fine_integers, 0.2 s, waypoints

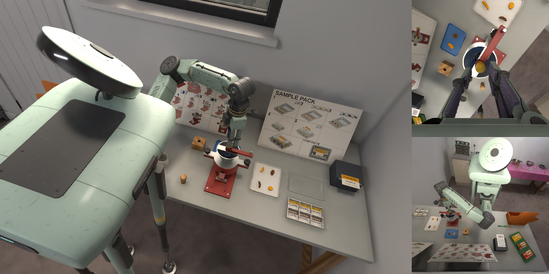R 395 -338 249, 0 0 -100, -86 -51 0, 36. Base. Camera -297 -394 1004, 65 15 -74, 30 -95 7
39534,-33840,24940,27282,-15494,38,3598,0,0,0

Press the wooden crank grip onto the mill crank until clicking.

39535,-33841,26340,27355,-15545,94,3597,48,47,0
